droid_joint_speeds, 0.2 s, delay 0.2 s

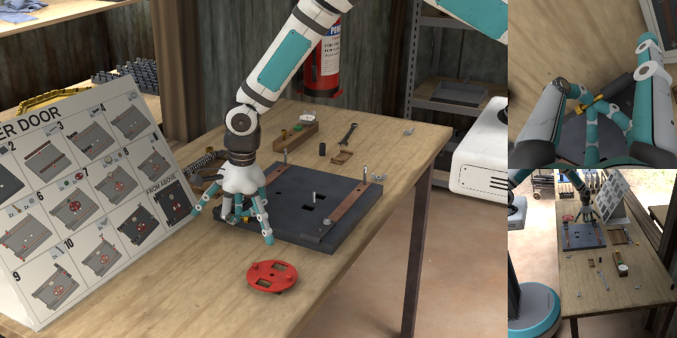R joints -23 50 95 -4 31 117, 597 223 34, 9 0 -100, 0 -100 0, 4, tips 0 -10 132, 97 -31 142, 5 8 132, -7 8 132, -96 -31 142. Torso joints 788. Base. Camera -25 1143 704, 48 -76 -44, -85 -52 -3

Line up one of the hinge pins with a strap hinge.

[0.00, -0.01, 0.00, 0.00, 0.01, 0.00, 1.00, 0.000, 0.000, 0.000, 0.000, 0.000, 0.000, 0.009, -0.001, 0.004, 0.000, 0.000, 0.000, 0.000, 0.000, 0.000, 0.000, 0.000, 0.000, 0.00]
